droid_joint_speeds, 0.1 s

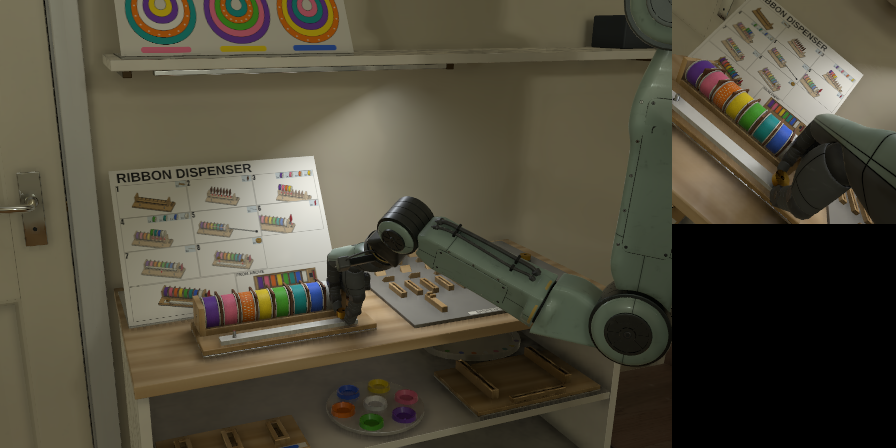R joints -21 -4 115 -27 -69 34, 566 104 44, 20 -5 -98, 95 -21 21, 9, tips 18 35 149, 22 75 150, 8 53 84, -13 50 75. Torso joints 672. Base. Camera -320 851 542, 74 -61 -28, -64 -77 0

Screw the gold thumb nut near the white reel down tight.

[0.01, 0.00, 0.00, 0.01, 0.00, -0.01, 0.87, 0.000, -0.033, 0.001, 0.002, 0.021, 0.000, 0.000, 0.000, 0.000, 0.000, 0.000, 0.000, 0.000, 0.000, 0.000, 0.00]
